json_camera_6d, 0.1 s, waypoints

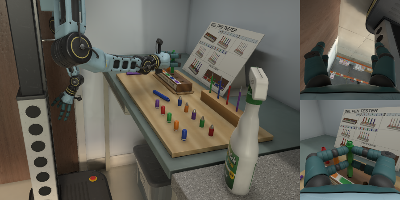R 110 -191 1145, 66 -25 71, 75 25 -61, 5, tips 19 -10 108, 19 11 108, -19 10 108, -19 -10 108. L -530 67 1493, -54 80 25, 54 57 -62, 112, tips 19 66 131, 19 -66 131, -19 -66 131, -19 66 131. Base. Camera 1323, 5 -92 -40
{"right": {"position": [0.110, -0.191, 1.145], "rotation": [0.028, -0.934, -0.356, 0.752, 0.254, -0.608], "gripper": 0.005, "thumb": [0.019, -0.010, 0.108], "index": [0.019, 0.011, 0.108], "middle": [-0.019, 0.010, 0.108], "ring": [-0.019, -0.010, 0.108]}, "left": {"position": [-0.530, 0.067, 1.493], "rotation": [0.640, 0.200, 0.742, 0.542, 0.567, -0.620], "gripper": 0.112, "thumb": [0.019, 0.066, 0.131], "index": [0.019, -0.066, 0.131], "middle": [-0.019, -0.066, 0.131], "ring": [-0.019, 0.066, 0.131]}, "base": [0.000, 0.000, 0.000]}

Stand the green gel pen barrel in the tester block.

{"right": {"position": [0.111, -0.187, 1.146], "rotation": [0.044, -0.919, -0.392, 0.752, 0.289, -0.592], "gripper": 0.000, "thumb": [0.019, -0.002, 0.102], "index": [0.019, -0.001, 0.098], "middle": [-0.019, -0.002, 0.098], "ring": [-0.019, 0.000, 0.099]}, "left": {"position": [-0.530, 0.067, 1.494], "rotation": [0.645, 0.201, 0.738, 0.540, 0.563, -0.625], "gripper": 0.112, "thumb": [0.019, 0.066, 0.131], "index": [0.019, -0.066, 0.131], "middle": [-0.019, -0.066, 0.131], "ring": [-0.019, 0.066, 0.131]}, "base": [0.000, 0.000, 0.000]}
